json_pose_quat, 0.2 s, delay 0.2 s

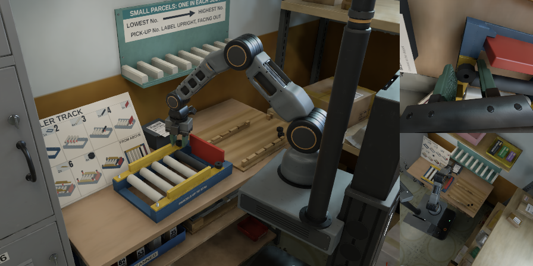R 552 52 78, 0 0 -100, -95 -32 0, 36. Base. Camera -284 970 852, 54 -67 -51, -78 -63 1
{"arm": {"position": [0.552, 0.052, 0.078], "rotation": [0.000, -0.813, 0.583, -0.002], "gripper": 0.036}, "base": [0.000, 0.000, 0.000]}

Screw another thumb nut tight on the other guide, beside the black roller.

{"arm": {"rotation": [0.001, -0.983, 0.182, -0.001]}}
